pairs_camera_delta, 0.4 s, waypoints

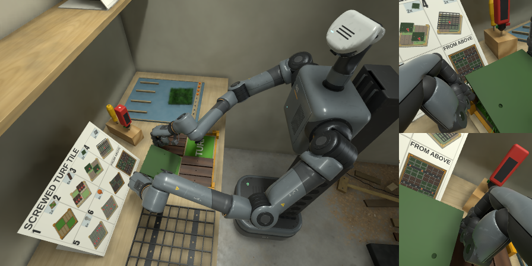R -201 58 971, -23 68 69, -91 -40 9, 0, tips 23 44 81, 24 49 124, 6 44 75, -13 40 67. L -226 195 855, 2 19 98, 91 40 -10, 0, tips 23 -44 80, 24 -49 124, 6 -44 75, -13 -40 67. Base. Camera 1726, 0 -63 -77

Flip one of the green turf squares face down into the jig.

R: position x=+6 y=+18 z=+18 rotation rx=-0.1 ry=-0.3 rz=-0.2 thumb thumb_x=+0 thumb_y=+0 thumb_z=+0 index index_x=+0 index_y=+2 index_z=+0 middle middle_x=+0 middle_y=+0 middle_z=+0 ring ring_x=+0 ring_y=-1 ring_z=+0 | L: position x=+14 y=+17 z=+22 rotation rx=+0.2 ry=+0.2 rz=+0.1 thumb thumb_x=+0 thumb_y=-1 thumb_z=+0 index index_x=+1 index_y=-6 index_z=+1 middle middle_x=+0 middle_y=+0 middle_z=+0 ring ring_x=+0 ring_y=+1 ring_z=+0 | base forward=+0 left=+0 turn_left=+0.0
